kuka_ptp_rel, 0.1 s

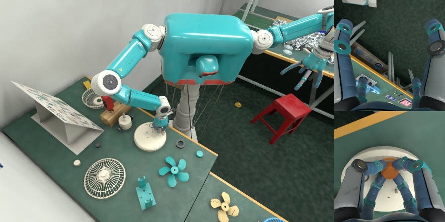R joints 70 51 -113 127 50 -58 115, 267 -221 41, 2 0 -100, 98 -20 2, 18, tips 0 -15 122, 16 0 122, 0 16 122, -15 0 122. L joints 52 115 -28 131 124 -94 3, 262 398 427, -1 0 -100, -79 61 0, 126, tips 0 73 123, 73 0 123, 0 -73 123, -73 0 123. Torso joints 549. Base. Camera 815 -292 901, -62 11 -78, 8 99 8

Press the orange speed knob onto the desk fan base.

R: PTP_REL {A1 -0.39, A2 -0.24, A3 -0.04, A4 -0.55, A5 -0.25, A6 0.21, A7 -0.12}
R: GRIP(2.8)
L: PTP_REL {A1 0.01, A2 -0.14, A3 0.06, A4 -0.03, A5 -0.04, A6 -0.10, A7 0.11}
